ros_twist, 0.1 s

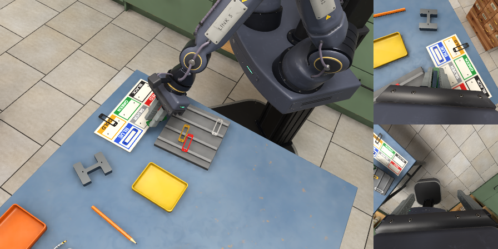R 421 -173 287, 0 0 -100, 0 -100 0, 110. L 542 183 57, 49 11 -87, 21 -98 0, 16. Camera 701 683 811, -27 -50 -82, -94 32 11

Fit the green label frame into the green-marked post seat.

right_twist: {linear: {x: 0.000, y: 0.000, z: 0.000}, angular: {x: 0.00, y: 0.00, z: 0.00}}
right_gripper: {position: 0.110}
left_twist: {linear: {x: 0.085, y: -0.122, z: 0.008}, angular: {x: 0.00, y: 0.00, z: 0.66}}
left_gripper: {position: 0.013}
